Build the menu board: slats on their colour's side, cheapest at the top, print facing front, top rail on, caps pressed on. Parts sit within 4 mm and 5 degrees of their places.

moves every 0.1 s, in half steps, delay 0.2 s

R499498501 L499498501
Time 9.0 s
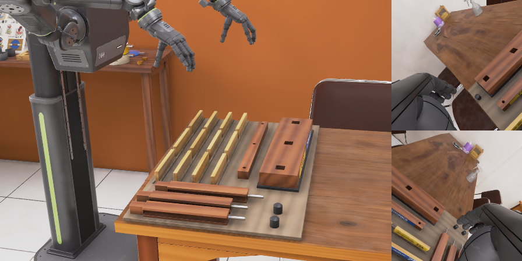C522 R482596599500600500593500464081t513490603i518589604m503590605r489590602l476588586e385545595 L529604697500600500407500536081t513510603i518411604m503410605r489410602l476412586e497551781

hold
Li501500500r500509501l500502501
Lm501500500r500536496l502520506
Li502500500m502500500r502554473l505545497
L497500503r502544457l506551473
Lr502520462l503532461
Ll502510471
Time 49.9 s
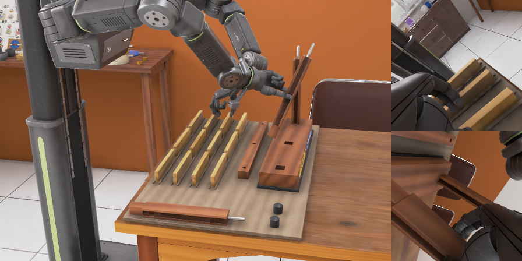C522 R561627622592532478517518597024t513519604i520555605m506556606r491535547l482535542e477554574 L518661681500600500597500474030t513482604i520440605m505439605r492466556l482467550e514576727

R504506501498500496500
hold
hold
hold
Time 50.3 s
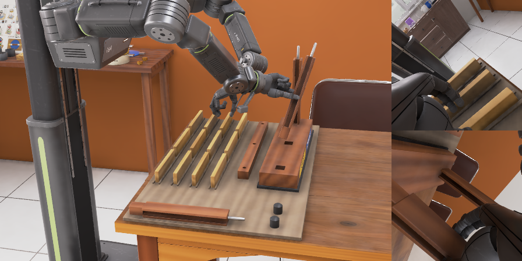C522 R566629625594525477518520596024t513519604i520555605m506556606r491535547l482535542e479561576 L518661681500600500597500474030t513482604i520440605m505439605r492466556l482467550e514576727

hold
hold
R497498497
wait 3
R499506504500498494500
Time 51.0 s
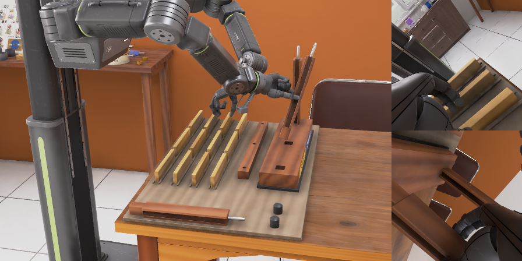C522 R566629625594524477518520596024t513519604i520555605m506556606r491535547l482535542e479562575 L518661681500600500597500474030t513482604i520440605m505439605r492466556l482467550e514576727

R500512508500498492500e501536499
R500516508e501542496
R500514506e498536496
R503510505e497534495
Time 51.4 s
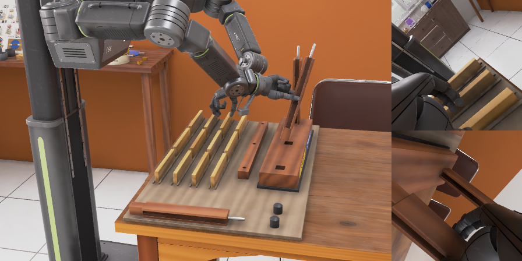C522 R566630626595522478518520596024t513519604i520555605m506556606r491535547l482535542e479563575 L518661681500600500597500474030t513482604i520440605m505439605r492466556l482467550e514576727

R505508507e500532500
R509506508e502530504
R512504508e500530503
R513504509
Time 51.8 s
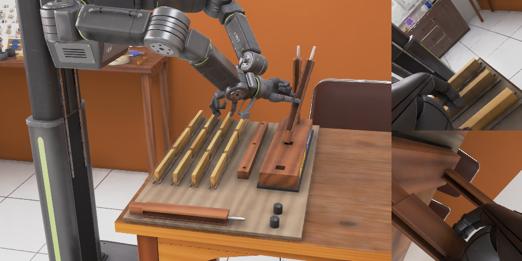C522 R567632627595521478518520596024t513519604i520555605m506556606r491535547l482535542e479569575 L518661681500600500597500474030t513482604i520440605m505439605r492466556l482467550e514576727

R512502508501500499500t503521494m499484492r500501500
R503502503502500494500e494534495
R491502498505500488500e485546481
R478504489510500480500e472560465
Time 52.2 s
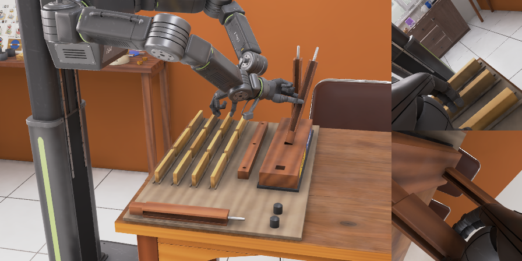C522 R570633628595521478518519596024t513519604i520555605m506556606r491536547l482535542e479572575 L518661681500600500597500474030t513482604i520440605m505439605r492466556l482467550e514576728

R466506481514500472500e465572461
R460510478518500468500e463574464
R458512478518500468500
R461518481517500469500
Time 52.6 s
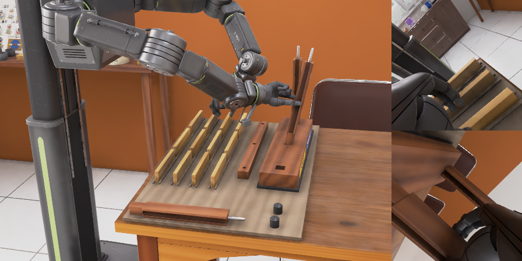C522 R567634626597512479520512597024t513519604i520554605m507556606r492536547l482535542e476580571 L518661681500600500597500474030t513482604i520440605m505439605r492466556l482467550e514576727

R466524484514498475500
R477528490
R485530492505500491500
R491526498501500496500
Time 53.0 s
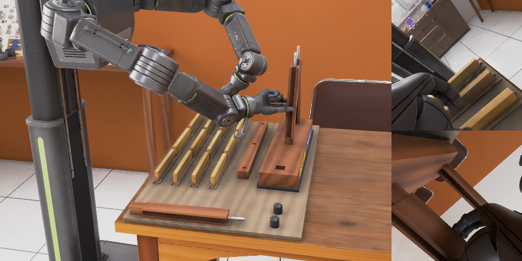C522 R561636623598499479521501598024t513519604i520555605m506556606r492536547l482535542e471590567 L518661681500600500597500474030t513482604i520440605m505439605r492466556l482467550e514576727

R494522500
R497514500
hold
hold
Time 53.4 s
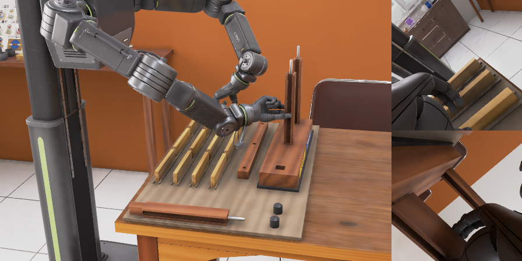C522 R560641623598496480520499598024t513519604i520555605m506556606r492536547l482535542e469594568 L518661681500600500597500474030t513482604i520440605m505439605r492466556l482467550e514576727

hold
hold
R497498500t502511498i499494499m499491497
Rt501500500i500499500m501500500
R497496500t500499500i500501500m500501500
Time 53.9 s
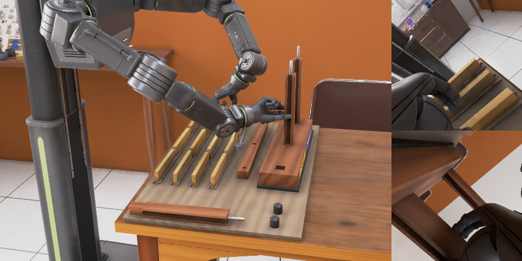C522 R560641623598496479520499598024t513519604i520555605m506556606r492536547l482535542e469595568 L518661681500600500597500474030t513482604i520440605m505439605r492466556l482467550e514576727

Rt500498500i500501500m500502500
Rt500498500i500501500m500503500
R492498500t500498500i500502500m500504500
R466498505t500492500i500511499m500510499r500499503l500498502
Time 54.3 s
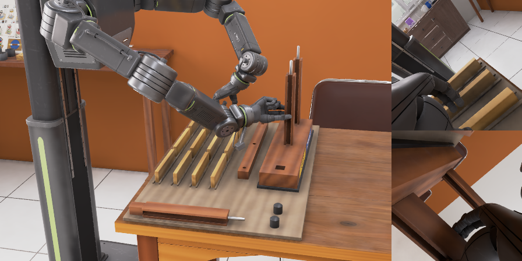C522 R560641623598496480520499598028t513516604i521557606m506557606r492536547l482535542e469595568 L518661681500600500597500474030t513482604i520440605m505439605r492466556l482467550e514576727

R435500509501500501500t500490500i499511499m499510499l500498504e483500474
R409504500503500508500t500494501i499508500r500498506l500499503e469492454
R398504482505500518500t500499500r500500503l501500505
R407506452507500531500t500502500r500500503
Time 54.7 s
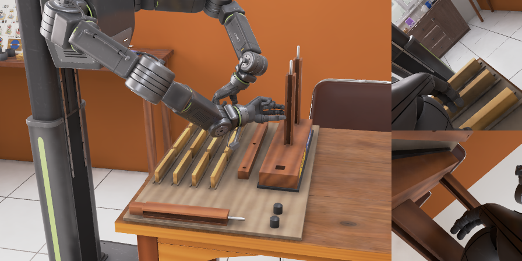C522 R555641624598497480520499598046t513508604i520567605m506567605r492535550l482533545e468595566 L518661681500600500597500474030t513482604i520440605m505439605r492466556l482467550e514576727

R422506425511498539500t500502500r500500502
R434508409513498546500e437444420
R440508401514498550500r500500501l500500501e433438425
R442510400516500552500r500500501e431436430
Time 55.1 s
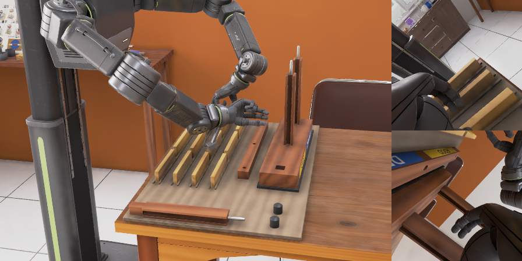C522 R541643616597514480520498598047t513509604i520569605m505569605r492534554l482533549e460591555 L518661681500600500597500474030t513482604i520440605m505439605r492466556l482467550e514576727

R442510400514500553500
R440512399514500553500
R438512399514498553500r500499501
R436512400514498553500
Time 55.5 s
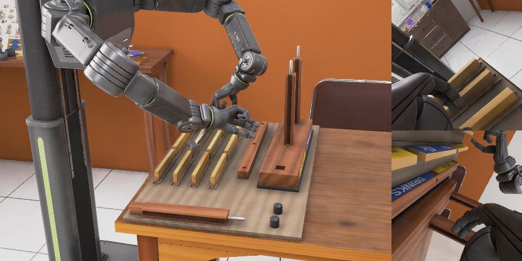C522 R532646601590541483521496598047t513510604i520569605m505569605r492534555l482533550e450582544 L518661681500600500597500474030t513482604i520440605m505439605r492466556l482467550e514576727

R435514402514500553500
R433516400514500553500
R429518399513500552500
R426518399513498552500
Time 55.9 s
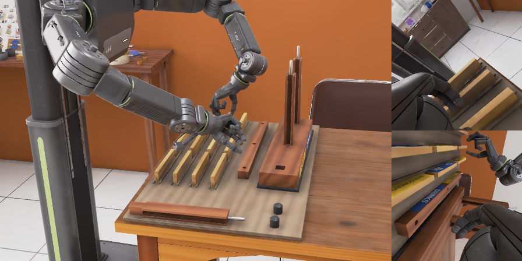C522 R522649586575566488521494598047t513510604i520569605m505569605r492534556l482533550e435578536 L518661681500600500597500474030t513482604i520440605m505439605r492466556l482467550e514576727

R425518404513498552500
R424518405514498553500
R422520407514500553500
R421522408516500552500
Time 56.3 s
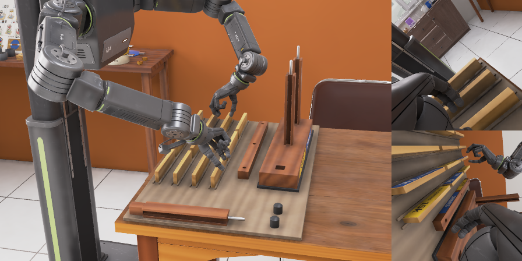C522 R510653570553584494522494597047t513510604i520569605m505569605r492534556l482533550e422580533 L517661681500600500597500474030t513482604i520440605m505439605r492466556l482467550e514576727

R420522410514500550500
R417524410513498552500
R418524411513498552500
R429520423511498545500
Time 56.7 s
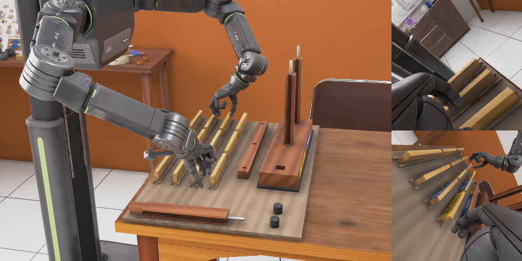C522 R497657555528596501524492597047t513510604i520569605m505569605r492533556l482533550e418579532 L518661681500600500597500474030t513482604i520440605m505439605r492466556l482467550e514576727

R444516439509500535500
R464510462506500524500
hold
R491502495
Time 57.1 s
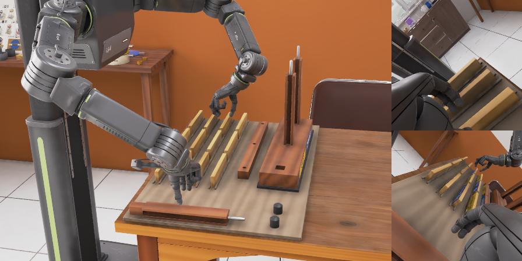C522 R485660543506600508525491597047t513510604i520569605m505569605r492533556l482533550e419580532 L518661681500600500597500474030t513482604i520440605m505439605r492466556l482467550e514576727

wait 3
R499498501
hold
R499498504
hold
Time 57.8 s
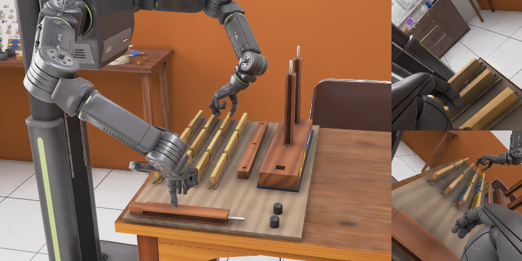C522 R483661542501600508525492596047t513510604i520569605m505569605r492533556l482533550e420580533 L518661681500600501597500474030t513482604i520440605m505439605r492466556l482467550e514576727

hold
hold
R500518500499500499500
R500538497
R500550497
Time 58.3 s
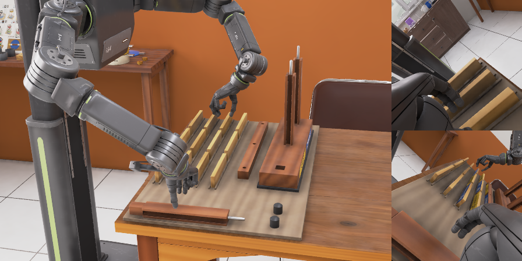C522 R483661542501600508525492596047t513510604i520569605m505569605r492533556l482533550e420580533 L518661681500600501597500474030t513482604i520440605m505439605r492466556l482467550e514576727

R500548500
R499534501
hold
hold
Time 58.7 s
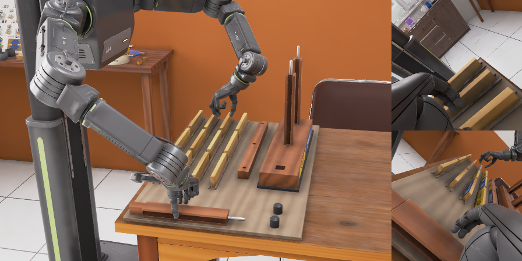C522 R484668541502600508525492596047t513510604i520569605m505569605r492533556l482533550e423584534 L518661681500600501597500474030t513482604i520440605m505439605r492466556l482467550e514576727

hold
hold
R499502501499498499500t500503500i500497500m500497500
R499504501t500505500i500495500m500495500
Ri500495500
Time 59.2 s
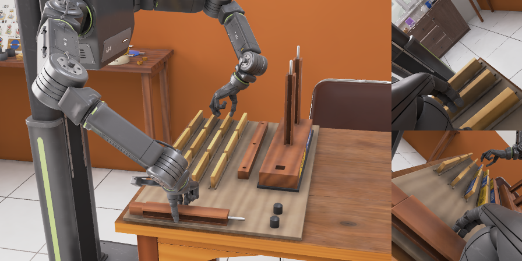C522 R484670542502600508525492596046t513510604i520568605m505569605r492533556l482533550e423585534 L518661681500600500597500474030t513482604i520440605m505439605r492466556l482467550e514576727

Rt500505500i500495500m500495500
Rt500504500i500495500m500495500
Rt500504500i500495500m500495500
Rt500504500i500494500m500495500
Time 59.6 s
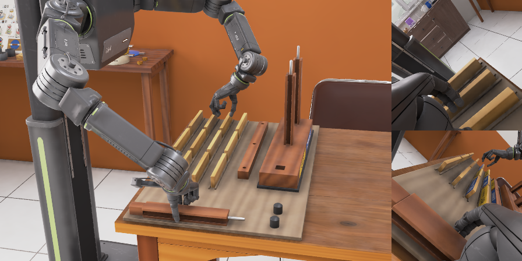C522 R484671541502600507524492597035t513515605i520562605m505563605r492533556l482533550e424585534 L518661681500600501597500474030t513482604i520440605m505439605r492466556l482467550e514576727

Rt500499500i500494500m500495500
Ri500499500m500495500
R499494501m500498500
R500468503t501512498i500495499m500498499r500500499
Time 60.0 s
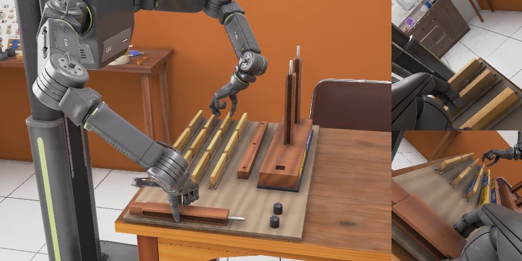C522 R484671542502600507524492597029t513516605i520557606m505557605r492533556l482533550e424585534 L518661681500600500597500474030t513482604i520440605m505439605r492466556l482467550e514576727

R509438508498500496500t501522495i499489497m500494497r500500497l500500498
R538418520493498483500t502526493i498486496m499490496
R567412536488496471500t502522494m499490496l501500498
R591416549484496461500t503522494i498485496m499489496r500500498l501500498
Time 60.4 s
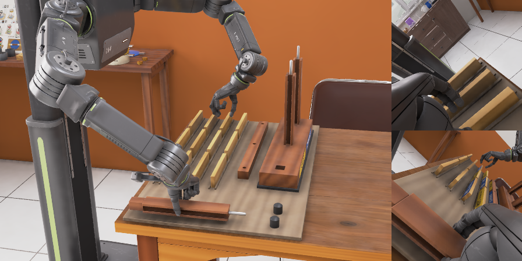C522 R485666542503600507524493597024t513520604i520556605m506556605r492534554l482533549e422583534 L518661681500600501597500474030t513482604i520440605m505439605r492466556l482467550e514576727

R601424555480494456500t503522493r500500498
R603430559480494453500r500500498l500500498
R601434561480494450500
R597438562480494450500m500491497r500500498l500500498
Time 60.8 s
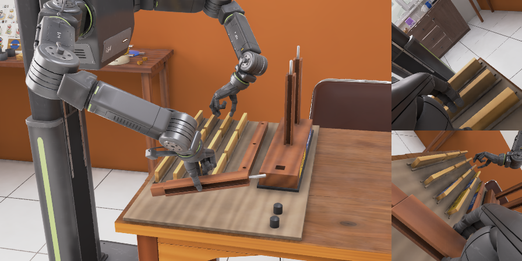C522 R499653548523597498520497598022t512520604i520556606m505554604r492533551l483533547e421579532 L518661681500600501597500474030t513482604i520440605m505439605r492466556l482467550e514576727

R596440564480494450500
R592444566480494450500
R589448566481494449500i498486495r500501498l500501499
R586452566481494449500e540494509
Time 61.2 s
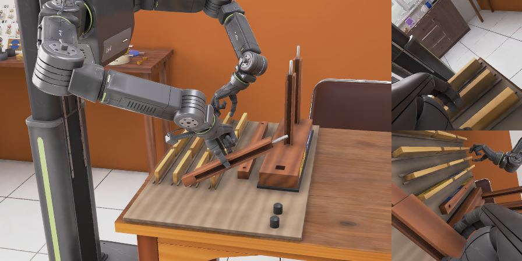C522 R515644557547587489517503598022t513520604i520556606m505554604r492533549l482533545e424577533 L517661681500600501597500474030t513482604i520440605m505439605r492466556l482467550e514576727

R582456568480494450500
R579460568480494450500
R575462567479494452500
R566468564480494453500m500492497r500501499l500501499e556486518
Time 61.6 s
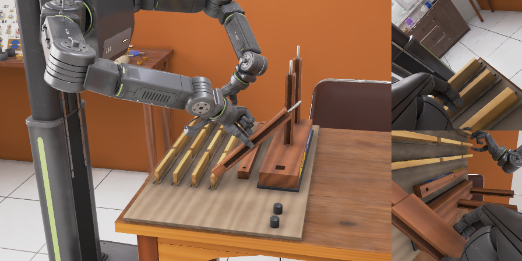C522 R530636567569570482516509598022t513520604i520556605m505554604r492534548l482534544e430576534 L518661681500600501597500474030t513482604i520440605m505439605r492466556l482467550e514576727

R557472562482494457500e546518520
R550476564483492458500
R553476566485492457500
R554484559485494457500r499501500
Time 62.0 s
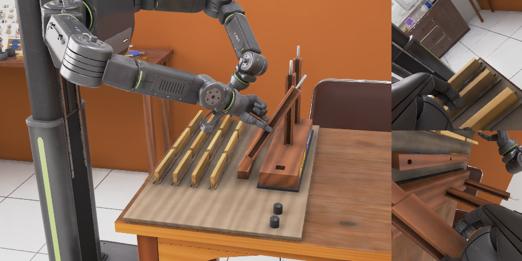C522 R542631576584549478516516597022t513520604i520556605m506554604r492535547l482535543e438575537 L518661681500600500597500474030t513482604i520440605m505439605r492466556l482467550e514576727

R556500542487498464500
R548512524489500474500
R532514512
R514510505
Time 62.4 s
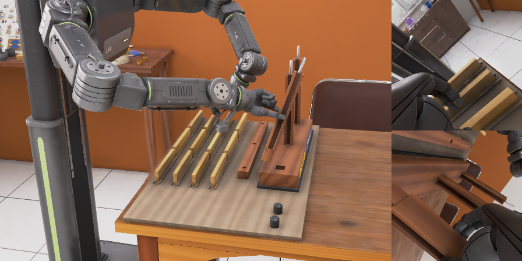C522 R551628585593529479516520597022t513520604i520556605m506554604r491536547l482535543e441589541 L518661681500600500597500474030t513482604i520440605m505439605r492466556l482467550e514576727

hold
hold
hold
R500504503501502499500 L499518501t500496500i500505500m500504500e503504484
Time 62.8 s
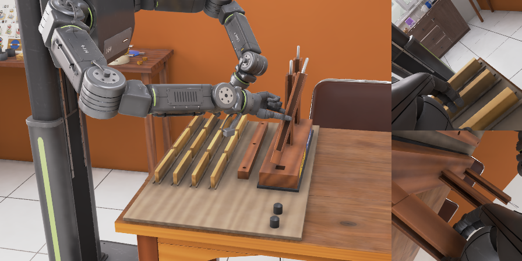C522 R554629586595524478517521596022t513520604i520556605m506554604r491536547l482535543e443595544 L518661681500600500597500474030t513482604i520440605m505439605r492466556l482467550e514576727

R501506501501506496500 L501534501e506508473
R504508501502508494500 L501542501t500496500i500506500m500504500e505514470
R503508500502508494500 L503538503500500500500t500497500i500506500m500504500
R501508499 L500524503t500497500i500506500m500504500
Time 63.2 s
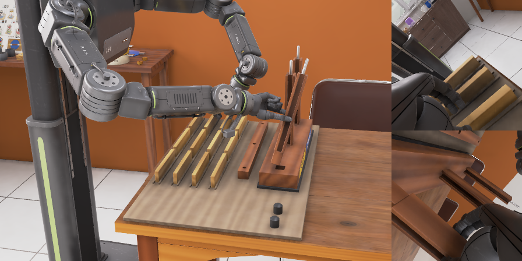C522 R554630586594523477519521596022t513520604i520556605m506554604r491536547l482535543e443596545 L518664681500600501597500474023t513478604i520444605m505443605r492466556l482467550e514576726

R499508501 Lt500497500i500506499m500504500
R502508504 L496504502t500497500i500506499m500504500
R505510507 Lt500497500i500505500m500504500
R510508506 L496500502t500497500m500504500
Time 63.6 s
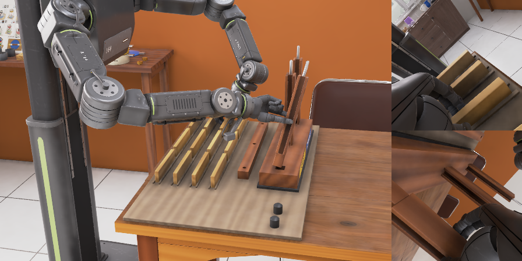C522 R555632586594522474522519596022t513520604i520556605m506554604r491536547l482535543e442602547 L518668681500600500597500474014t513475604i520451605m505447605r492466556l482467550e515578723

R513504509 Lt500501500i500499500m500505500
R513502509 Lm500505500
R510500509 L496494502m500505500
R502502504501500496500 L493472502t500497500i500502500m500500499
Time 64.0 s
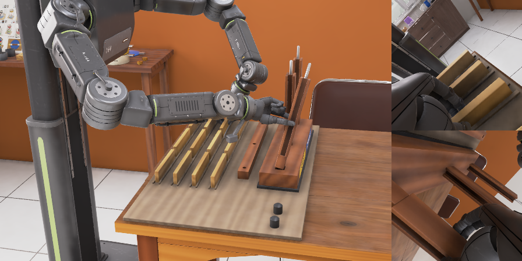C522 R557633587594522474522519596022t513520604i520556605m506554604r491536547l482535543e443603548 L518668681500600500597500474010t513475604i520453606m505452605r492466556l482467550e515578724

R493502499505500488500 L490446502t501489497i499505498m500502498r500500499l500500499e501458514
R480504493510500480500 L483430504t501483495i498508497m500505497r500500497l500500498e501440517
R468506485514500472500 L481428507t501483495i498508497m499507497l501500498e500442518
R461510481518500468500 L482448505t501485495l501500498e501458511
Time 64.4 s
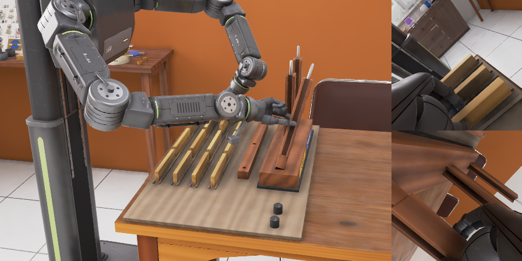C522 R558634587595519475522517596022t512520604i520556605m506554605r491536547l482535543e444604550 L517664682500600500597500474008t513473604i520453605m505453605r492466555l482467549e515576725

R458514478518500468500e449546509 Lm499508496r500500498l501499498
R462520480515502471500e459536509 L495488503r500500498
R468526482511502475500e471524509 Li499509497r500500498l500500498
R477530487507502483500e484520509
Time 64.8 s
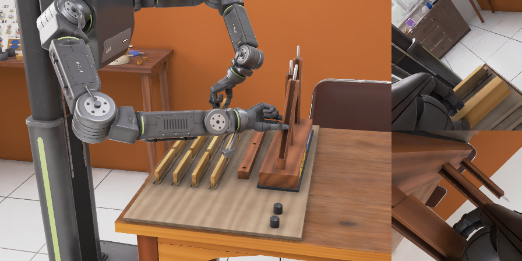C522 R552635585597506476523505597022t512520604i520555605m506554605r491536547l482535543e436612551 L515656682501600500597500474006t513472604i520453605m505454605r492466552l482466547e515568727

R485530492 Li498508497r500500498l500500498
R493526499
R497522500
R499514501 Lr500499498l500499498
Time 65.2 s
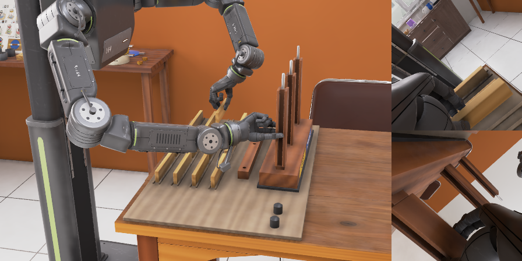C522 R549639583597498476524498597022t513520604i520556605m506554604r491536547l482535543e432615552 L515656682500600500597500474006t513473604i520454605m505454605r492466550l482466545e515567727

hold
hold
hold
hold
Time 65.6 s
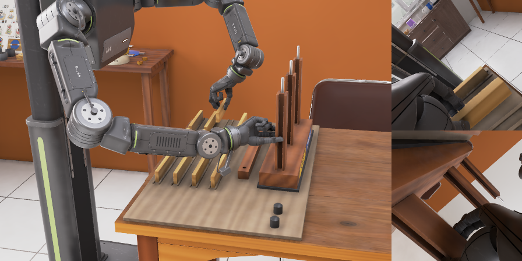C522 R549641583597498475525498597022t513520604i520556605m506554604r491536547l482535543e432616553 L515656682500600500597500474006t513473604i519454605m505454605r492466548l482465543e515567727

Lr500499499
hold
L499498499
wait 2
R496500502t502512497i499493498m499496499 L501494499496490502500
Rt501500500i500499500m500499500 L503488497493478505500
R499498501t500499500i500501500m500501500 L505480494489466506500
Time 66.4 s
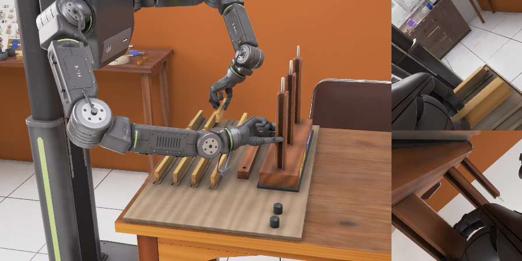C522 R549641583597498475525498597022t512520604i519556605m506554604r491536547l482535543e433616553 L515656682500600500597500474006t513473604i519454605m505454605r492465547l482465543e515567727

Rt500499500i500502500m501502500 L504476493486458506500
Rt500499500i500503500m500503500 L505472491486454506500
R492498503t500498500i500503500m500504500 L505470491483452507500
R465498509t500492500i500510500m500513501r500500502l500498502 L508468488483452507500
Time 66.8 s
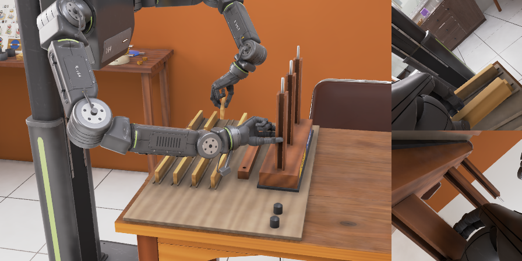C522 R549641583597498475525498597027t512517604i519558605m506555604r491536547l482535543e432616553 L516653681498600494600502492006t513473604i519454605m505454605r492465547l482465543e513567732

R438494522t500493500m500515501r500499503l500499502 L509468487483452507500
R424474550497502495500t500496500i500506500m500510500r500498506l501498505 L509466487482452508500
R424452574491506492500t501500500m500502500l500500503 L509464487482452508500
R434448586483510501500r500500503l500500502 L513462485481452510500
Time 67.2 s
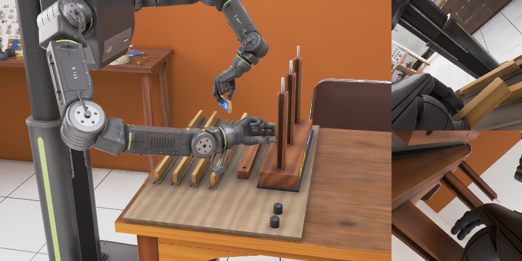C522 R543641584597498475525498597044t512510604i519567605m506568605r491535549l481534545e428617552 L517648679497599485598506518006t513473604i519454605m505454605r492465547l482465543e510567740

R442458580477512514500r500500502l500500501 L516460485481452510500
R450478562475510528500t500501500l500500501 L519458485481454510500
R455496548474506538500r500500502l500500501 L517458483481454510500
R458508538474500544500l500500501 L519456482479454508500
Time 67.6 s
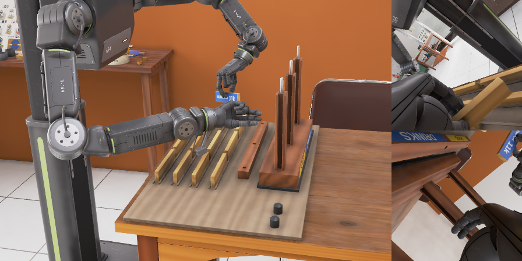C522 R533634598596498472528507596044t513511604i519567605m506568605r491534554l482533548e415631564 L519642676497597474590514542006t513473604i519454605m505454605r492465547l482465543e507568747

R461514538477494547500e509510526 L520454480478454510500
R463516539480488546500l501500501e523498502 L522452482478454510500
R463514542480484546500e535490485 L523450483478454510500
R461512543481480545500 L523450483478454510500
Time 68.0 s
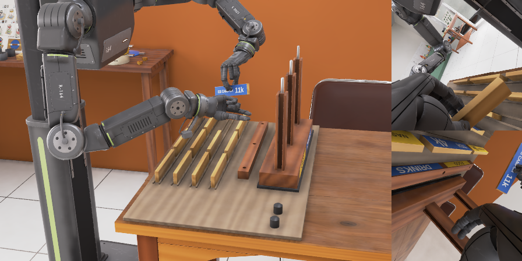C522 R527636605594516471524526593043t513511604i519567605m506568605r491534555l481533549e412638577 L523635673500593463576524560006t513473604i519454605m505454605r492465547l482465543e503568753

R463508545483476546500l500499501e552480469 L524448482478454510500
R461506543484474545500e559476467 L524448482478454510500
R461504543484474545500e567466458 L526448483478454510500
R460504542484472545500e574456450 L526448483478454510500
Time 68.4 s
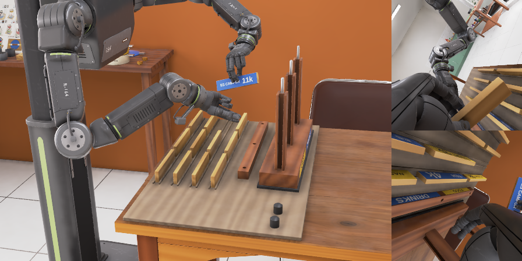C522 R521638612591536478506540592043t513511604i519567605m506568605r491534556l482533550e417636575 L527627670505588453557535574006t513473604i519454605m505454605r492465547l482465543e498568759

R460502542486472543500e580444446 L526448483479454511500
R458502541486472543500e583438448 L523448483479454511500
R457502539487470545500e584434454 L523450480481454512500
R455502538486470546500e586432464 L521452479484452512500
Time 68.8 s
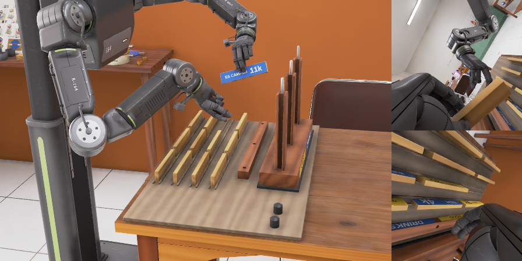C522 R515640620582555487483546587043t513512604i519567605m506568605r491534556l482532550e427630568 L532619667513583446535547581006t513473604i519454605m505454605r492465547l482465543e494569763

R454502537484470545500e586424467 L520454478487452512500
R451504534486470543500e586414470 L518458476489452512500t500485495m500506497r499499500
R449506533486470543500e583408473 L517464475492452515500
R445508531486470543500e580410483 L514472472498452517500
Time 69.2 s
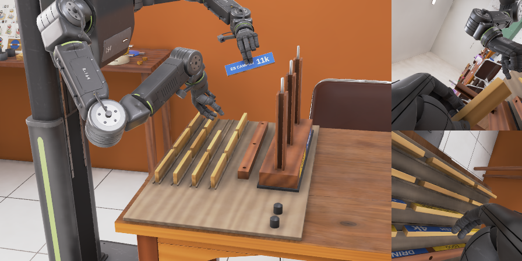C522 R508641626569572494458546578043t513512604i519567605m506568605r491534556l482532550e440620561 L536612663522580444510556582006t513473604i519454605m505454605r492465547l482465543e492568766

R442508529486470543500e576414493 L512478471502452518500
R441508528487468542500e571422504 L512486471508452518500
R439508523487468542500e566428510 L511492472512454516500
R438508522488468543500e560434516 L514498475515454516500e536416438
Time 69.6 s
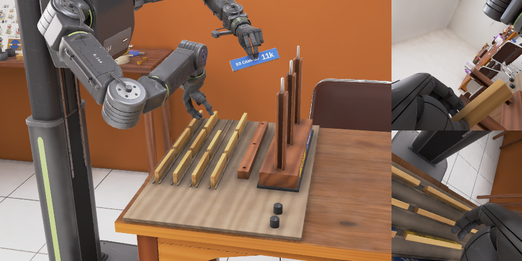C522 R499642632552586498437540566043t513512604i519567605m506568605r491534556l482532550e453607558 L539608659528581449484556581006t512472604i519454605m505453605r491464547l482465543e493563764

R436510521490468542500e557440524 L517500478518454516500e536428436
R435508522491466543500e553446528 L521502479521454516500e534442434
R432508522494466543500e549452533 L524500479521454516500e534458434
R430506521495466544500e546458536 L527498479518454516500e535474437
